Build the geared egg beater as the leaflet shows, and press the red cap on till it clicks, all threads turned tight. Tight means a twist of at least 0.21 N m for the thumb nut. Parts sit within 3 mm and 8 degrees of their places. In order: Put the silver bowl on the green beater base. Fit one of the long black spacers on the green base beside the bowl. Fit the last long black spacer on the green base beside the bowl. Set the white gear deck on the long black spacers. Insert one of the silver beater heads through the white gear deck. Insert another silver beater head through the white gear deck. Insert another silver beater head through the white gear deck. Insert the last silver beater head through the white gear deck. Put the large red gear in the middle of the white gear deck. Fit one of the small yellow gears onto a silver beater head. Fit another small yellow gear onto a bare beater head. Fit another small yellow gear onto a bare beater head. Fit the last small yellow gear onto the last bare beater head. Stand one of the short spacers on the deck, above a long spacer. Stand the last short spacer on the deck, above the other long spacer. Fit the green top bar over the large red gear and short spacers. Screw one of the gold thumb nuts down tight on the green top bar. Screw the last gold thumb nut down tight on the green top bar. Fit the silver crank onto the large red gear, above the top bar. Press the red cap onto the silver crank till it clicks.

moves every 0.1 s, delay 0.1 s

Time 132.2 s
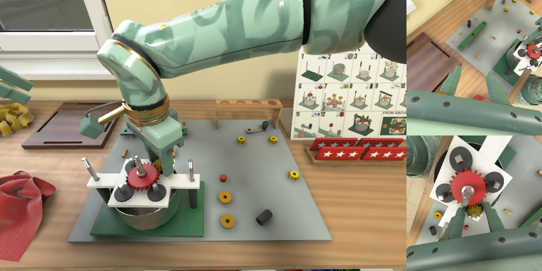C542 R478578316500600501431500572040e544504294 L409549341554579530548501412050e366539262 E500542

R517483514501491499500
R526487521501487499500
R531496527502485498500
R533500529502483498500
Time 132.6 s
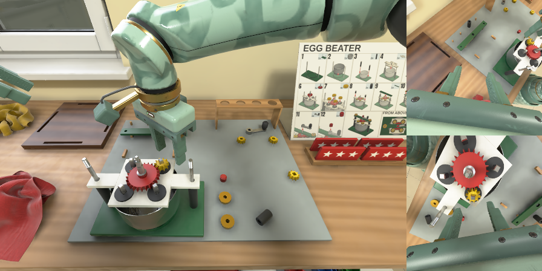C542 R486573323501600502421499561050e551502294 L409549341554578530548501412050e366539262 E500542

R533499530502483498500
R533499529502483499500
R533500529503483499500
R532503529503483499500
